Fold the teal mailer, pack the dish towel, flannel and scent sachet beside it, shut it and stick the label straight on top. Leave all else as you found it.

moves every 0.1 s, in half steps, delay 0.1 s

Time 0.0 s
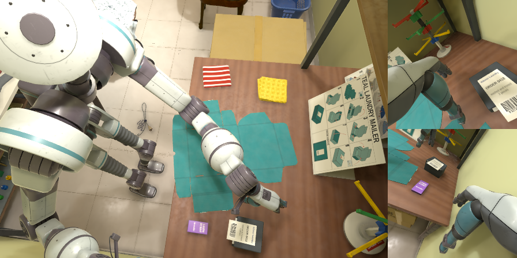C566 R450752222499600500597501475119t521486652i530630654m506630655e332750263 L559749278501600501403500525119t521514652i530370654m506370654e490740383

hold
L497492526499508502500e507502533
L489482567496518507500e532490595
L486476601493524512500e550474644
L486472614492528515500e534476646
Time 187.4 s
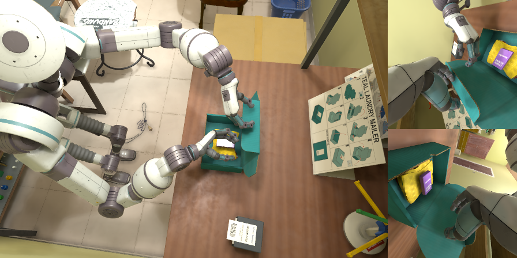C566 R528735329593530480521502598056t521519653i530596654m506596655e391781280 L545701360576564494521485597056t522480653i531403655m506404654e463707475

R480478443504490505500 L452448538489504499500i499501499e482488548
R489476461508484508500 L451482563483506498500e458522582
R494478485511478511500 L454516583477510498500i499501500
R497480497512474513500 L458538590474512497500
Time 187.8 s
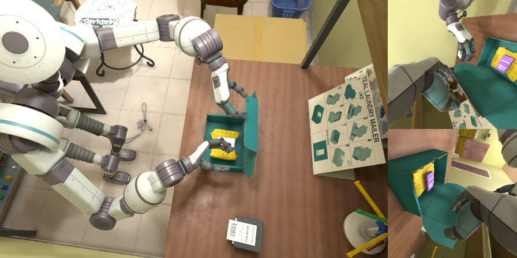C566 R524730319593535489512499599056t521519653i530596654m506596655e390775269 L535692368577563486524492597056t522480653i531403654m506404654e456710489

R500480500512472513500 L461546594472512497500
R501480489514472515500 L467548592472512497500
R501476475514472515500 L481552590472514497500
R504474455516472512500 L505558588475518499500
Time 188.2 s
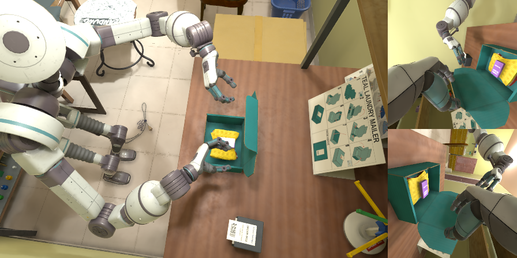C566 R523727319589544510493490599056t521520653i530596654m506596655e394768262 L528700386576556468532510594055t522480653i530404654m506404654e437722510

R507472434516472512500 L531564583480522501500
R509474419518472512500e530462481 L550568576482524503500
R511472412518474512500 L559568571482524503500
R510478429513480509500 L548554555486520502500
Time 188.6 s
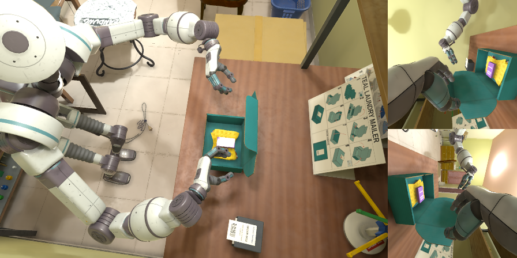C566 R523721307581548533475477594056t521520653i530596654m506596655e400760258 L533713401569551448546523585055t522480653i530404654m506404654e428734512

R504486464505490505500 L525528530492510500500
R500498492 L507508509
R498500501500500500500
L500500500
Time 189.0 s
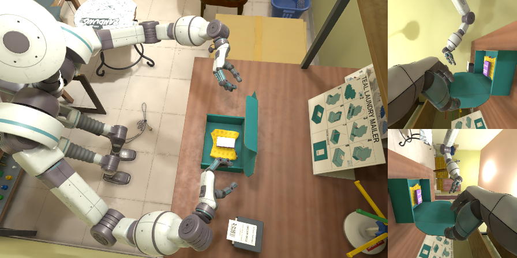C566 R524718300577549541469472591056t521520653i530596654m506596655e402758257 L538718406565548441552528580055t522480653i530404654m506404654e428737509

hold
hold
hold
R500500500 L502502499
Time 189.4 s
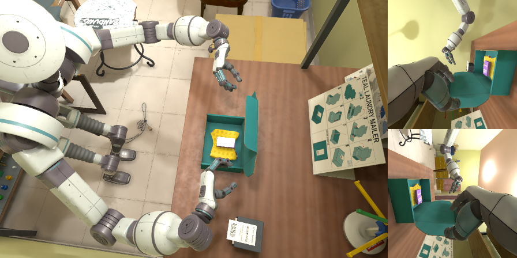C566 R524719300577548541470472591056t521520653i530596654m506596655e402758257 L538718406565548441552528581055t522480653i530404654m506404654e428737509

hold
hold
L501500502
hold
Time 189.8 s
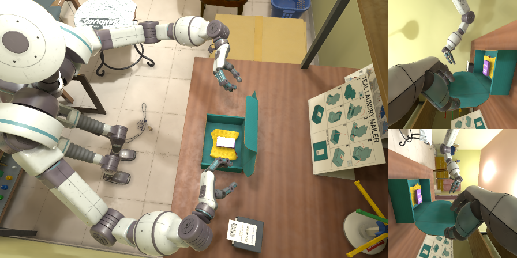C566 R524719300577548541470472591056t521520653i530596654m506596655e402758257 L538718406565548441552528581055t522480653i530404654m506404654e428737509

R507502504 L505502496
R540514516 L535516478e527502472
R574528527 L569530458e551504443
R592534525 L586536451500502500500e561504427
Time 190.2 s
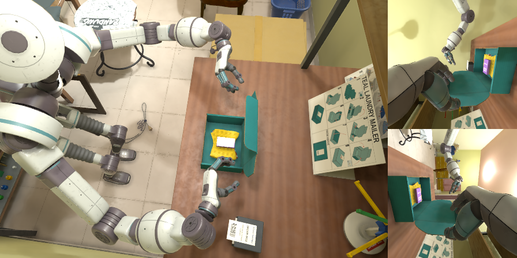C566 R531721303577548541469472591056t521520653i530596654m506596655e407757260 L544721402565548441552528581055t522480653i530404654m506404654e434737504

R592532516 L586532460e558502426
R583524506 L579524470500500500500e552496432
R572516505501500498500 L568518475500500500500e546490440
R549510520499502498500 L543512467500498500500
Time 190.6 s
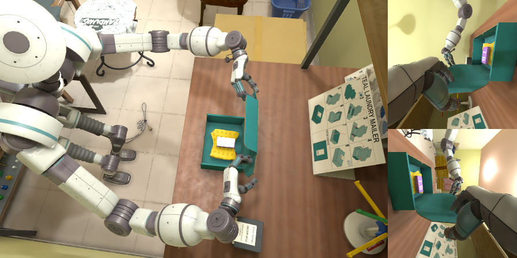C566 R547726305577548542469472591056t521520653i530596654m506596655e417753266 L560726396564548440553528580055t522480653i530404654m506404654e443737492

R527510536496508501500 L516512458504494499500
R508506537490516501500 L498506463510486499500
R499502525486522502500 L491502475514478498500
R494502516482528503500 L489502484518472497500
